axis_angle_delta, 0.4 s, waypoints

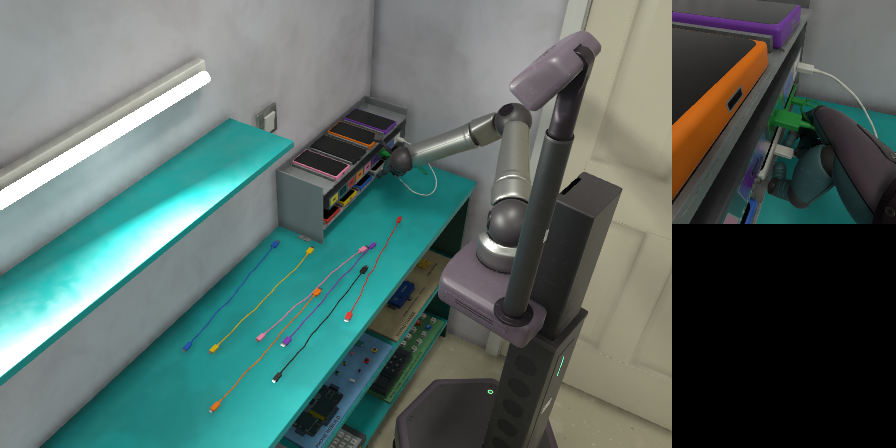R 655 -255 856, 54 8 -84, 15 -99 0, 11, tips 18 28 108, 18 64 108, 7 43 74, -10 40 66, -21 39 59. Base. Camera -465 1210 2165, 52 -57 -64, -73 -68 1

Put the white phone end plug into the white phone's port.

position: -2.5 -0.8 -0.1; rotation: -0.44 0.88 -0.18 0.2; gripper: 0.9; thumb: -0.1 0.2 -0.1; index: 0.0 0.0 0.0; middle: 0.0 0.0 0.0; ring: 0.0 0.0 0.0; little: 0.0 0.0 0.0
